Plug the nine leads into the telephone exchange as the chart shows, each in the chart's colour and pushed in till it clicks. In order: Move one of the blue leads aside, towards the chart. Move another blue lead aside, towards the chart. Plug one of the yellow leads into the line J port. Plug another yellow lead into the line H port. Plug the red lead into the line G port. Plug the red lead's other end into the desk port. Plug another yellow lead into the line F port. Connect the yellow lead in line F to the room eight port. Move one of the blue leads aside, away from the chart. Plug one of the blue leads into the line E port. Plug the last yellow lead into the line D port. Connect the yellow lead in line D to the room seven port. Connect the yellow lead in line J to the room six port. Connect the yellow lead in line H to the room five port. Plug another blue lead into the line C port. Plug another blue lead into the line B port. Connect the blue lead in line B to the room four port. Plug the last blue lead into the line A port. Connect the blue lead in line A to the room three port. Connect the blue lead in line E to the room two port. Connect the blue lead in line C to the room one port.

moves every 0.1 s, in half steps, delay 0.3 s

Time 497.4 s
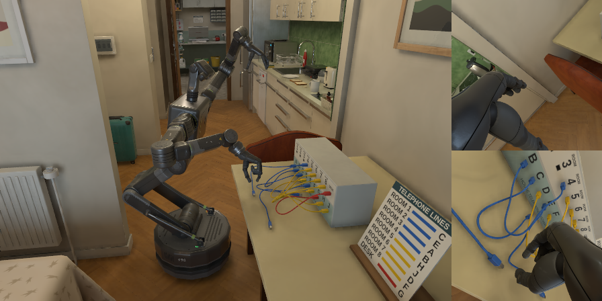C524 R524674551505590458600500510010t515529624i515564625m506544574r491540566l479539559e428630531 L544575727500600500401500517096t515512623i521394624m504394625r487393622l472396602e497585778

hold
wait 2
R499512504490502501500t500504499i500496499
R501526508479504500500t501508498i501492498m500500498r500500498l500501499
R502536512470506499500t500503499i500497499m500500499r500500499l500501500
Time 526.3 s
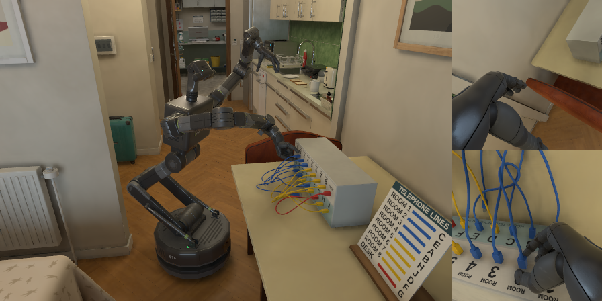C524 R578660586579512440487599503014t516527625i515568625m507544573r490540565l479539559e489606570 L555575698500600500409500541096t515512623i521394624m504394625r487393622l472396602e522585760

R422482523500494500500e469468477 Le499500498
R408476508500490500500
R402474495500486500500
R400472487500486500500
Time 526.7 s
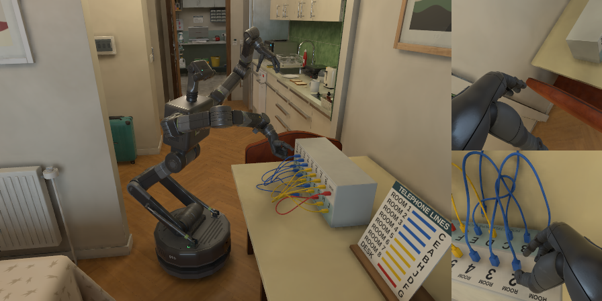C524 R568658590581512442487599502014t516526625i515567625m507543574r490540566l478539560e485602567 L555576699500600500409500541096t515512623i521394624m504394625r487393622l472396602e522585760

R404474487500486500500
R420476489500488500500
R441482492500492500500
R468490494500496500500
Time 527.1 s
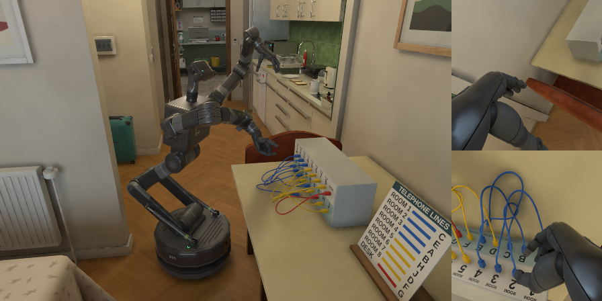C524 R550653589586512450487599501014t516526625i515567625m507543574r490540566l478539560e475597559 L555575698500600500409500541096t515512623i521394624m504394625r487393622l472396602e522585760

R489496497
hold
hold
hold
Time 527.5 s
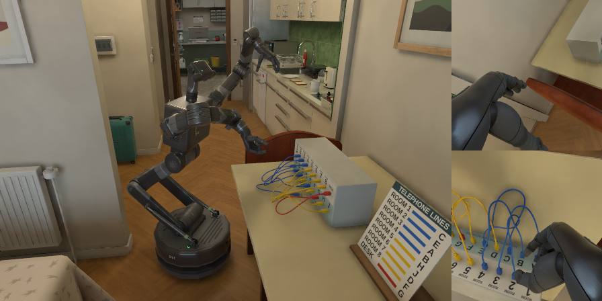C524 R540650588588512455487599501014t516526625i515567625m507543574r490540566l478539560e465595552 L555575698500600500409500541096t515512623i521394624m504394625r487393622l472396602e522585760

R496496500
R493500493507502503500t499506500i500494500
R488506481516508507500i500490500e479504485
R484510470529516512500i500495500e466508476
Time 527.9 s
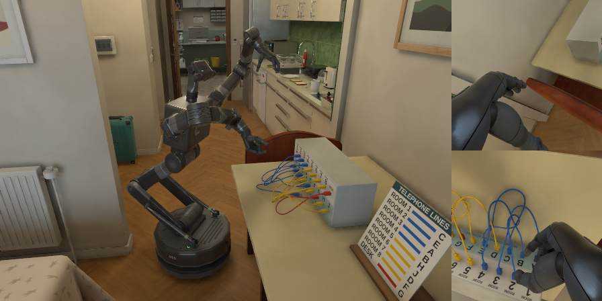C524 R540650588588512455487599501014t516526625i515567625m507543574r490540566l478539560e465595552 L555575698500600500409500541096t515512623i521394624m504394625r487393622l472396602e522585760

R480512465541524517500t500505500i500495500
R480514465548526517500t500501500i500498500
R483514468550526516500t501507498i502491498m500500499r500500499l501500499
R485514472550526516500t500502500i500498500m500500501r501500500l501500500
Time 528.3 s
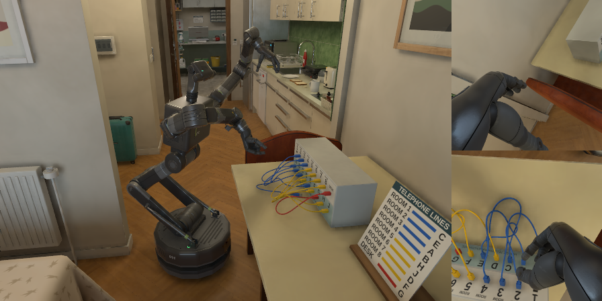C524 R537652584583525450481597517005t515532625i516560626m507543574r490540566l478539560e460596549 L555576698500600500409500541096t515512623i521394624m504394625r487393622l472396602e522585760

R487514472552528515500t501506498i501494498m499500500r500500499
R487516472551528513500t501512496i502489496m500500497r500500497l500501498
R487518472550526511500t500499500i500503500m500500501r499500500l500500501
R488518474550526511500m500500501r500500501l500500501
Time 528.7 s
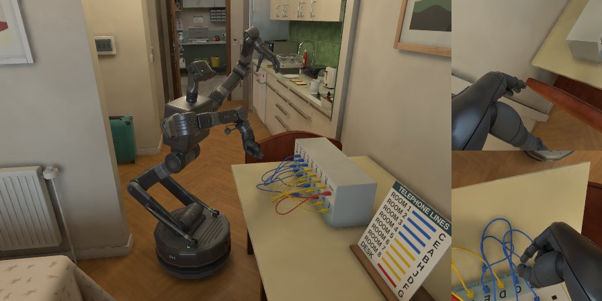C524 R534657577568553450477580555000t515537624i516555625m507543574r490540566l479539559e452602542 L555575698500600500409500541096t515512623i521394624m504394625r487393622l472396602e522585760

R488520474551526510500e465534482
R488524474552528508500i499502501e461538482
R487528475551528506500e462542484
R487534475551526506500e463546486
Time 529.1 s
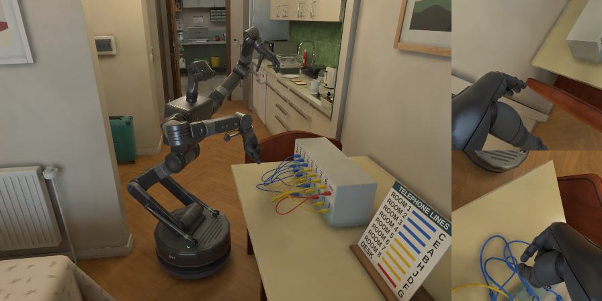C524 R531662572553576462486552584000t515538624i517556625m506543574r490540566l479539560e445611537 L555575698500600500409500541096t515512623i521394624m504394625r487393622l472396602e522585760

R488538474550526504500e465542489
R488540477539520502500
R488540481522512501500
R493530488510504501500
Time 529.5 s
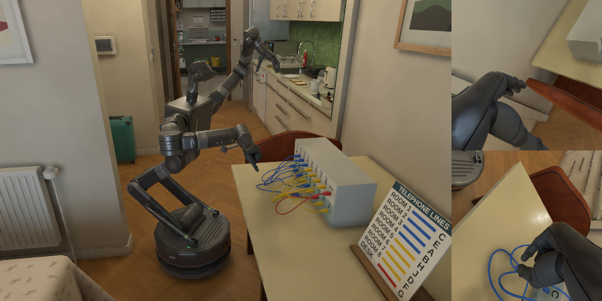C524 R528670568543589485503515599000t515537624i516557626m506543574r490540566l479539560e436619533 L555575698500600500409500541096t515512623i521394624m504394625r487393622l472396602e522585759

R495512496
R498500501500500500500
hold
R498498501
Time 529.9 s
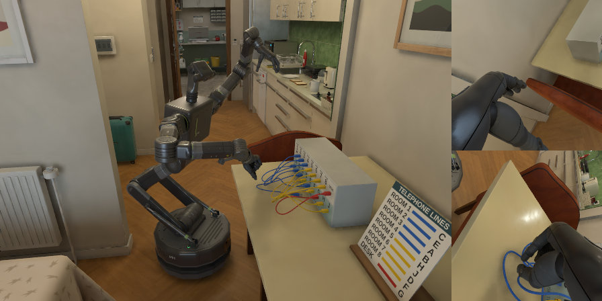C524 R526677564542591496511500599000t515536624i516557626m506543574r490540566l479539560e431626532 L555575698500600500409500541096t515512623i521394624m504394625r487393622l472396602e522585759

R502504503502500499500
R510516505506500499500
R519526507511500498500
R524532508514500496500
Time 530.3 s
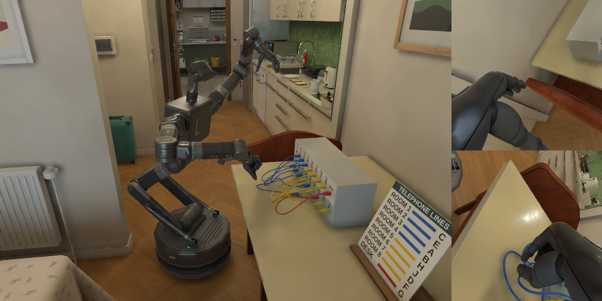C524 R526677564542591495511500599000t515536624i516557626m506543574r490540566l479539560e431626532 L555575698500600500409500541096t515512623i521394624m504394625r487393622l472396602e522585759

R522536509512500497500
R516540507509500499500
R510534505
R504524502e511506503
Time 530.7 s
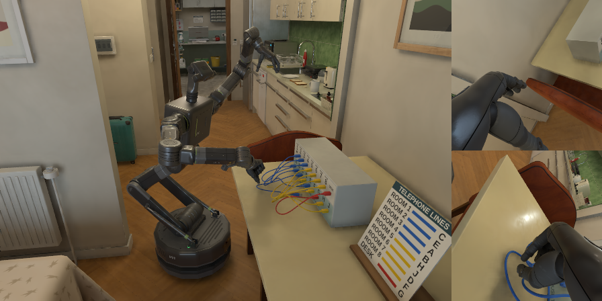C524 R531684566543590503511491599000t515536624i516557626m506543574r490540566l479539560e435629532 L555575698500600500409500541096t515512623i521394624m504394625r487393622l472396602e522585759

R494512501e496498500
R481504500499504498500e482498497
R462502500500506500500t500500501e461498494
R448500500500508500500e449498494
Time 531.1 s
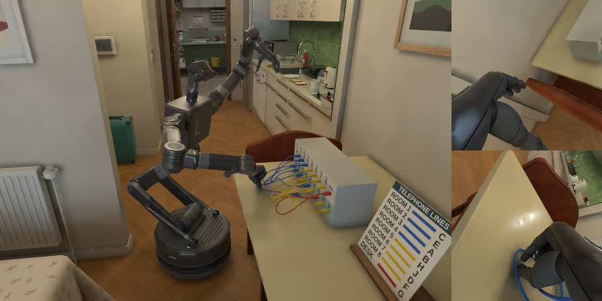C524 R533690567543590506511489599000t515537624i516557626m506543574r490540566l479539560e438633533 L555575698500600500409500541096t515512623i521394624m504394625r487393622l472396602e522585760

R442500506500512500500e436496495
R443502515500518500500t503499501e435494498
R444502528501524502500
R450504541501530502500t503499500i501497499
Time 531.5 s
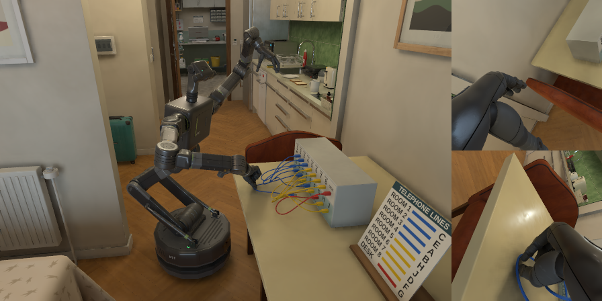C524 R525691567544590503516489598000t513537624i516558626m506543574r490540566l479539560e430632532 L555575698500600500409500541096t515512623i521394624m504394625r487393622l472396602e522585760

R463502549501532502500
R472502558501530502500t506499500
R482502561501528502500
R486502563501526502500t508500500
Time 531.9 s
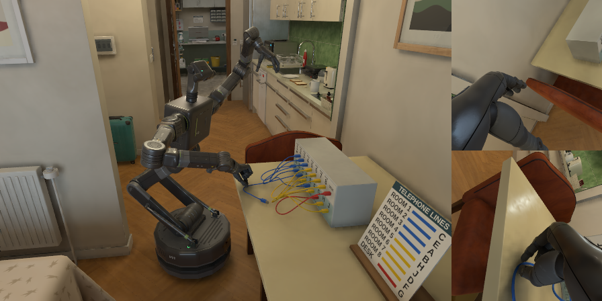C524 R515691573544589494535489593000t512537624i516557625m506543574r490540566l479539560e417631532 L555575698500600500409500541096t515512623i521394624m504394625r487393622l472396602e522585760

R487500565501524502500t509499501
R487500565501522502500t510499501i499501500
R487500562503522501500t510499501
R489502561503524501500t511499501e547520499
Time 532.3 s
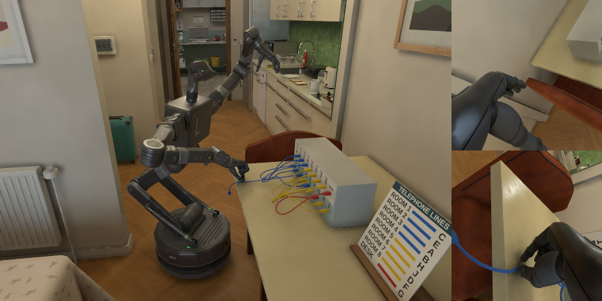C524 R512691586542590484554489583000t511537624i517556625m506543574r490540566l479539560e417630532 L555576698500600500409500541096t515512623i521394624m504394625r487393622l472396602e522585760

R491502553503520501500t512498501e547516499
R491500541503514501500t514498501
R491488527501510502500t515497501
R495468510501510502500t516497501
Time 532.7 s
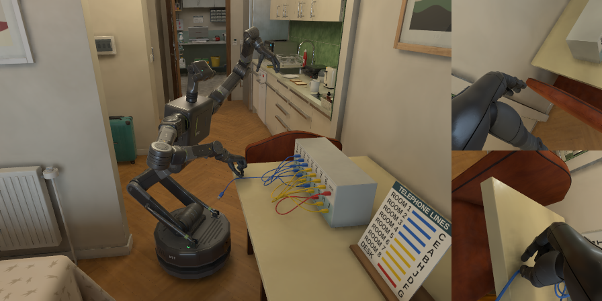C524 R512691597539589479566489574000t510538624i516557625m506543574r490540566l479539560e426633532 L555575698500600500409500541096t515512623i521394624m504394625r487393622l472396602e522585760

R509450485498512501500t506492500i499506500
R524444456496516505500t494490500i499510500
R534446438494520509500t491492500
R538452429493522511500t492496500
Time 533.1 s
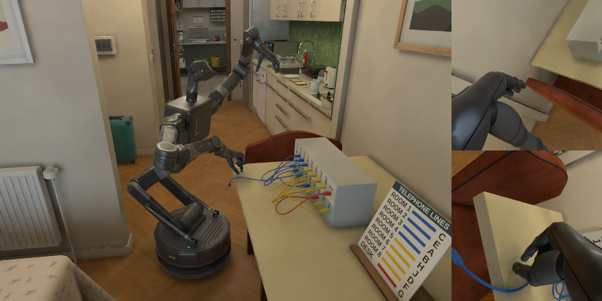C524 R511687600537590476571489569000t525535625i516557625m506543574r490540566l479539560e430633532 L555575698500600500409500541096t515512623i521394624m504394625r487393622l472396602e522585760

R533464437492518510500
R522476456494512506500
R513486475498506504500e506486501
R505492490498502501500
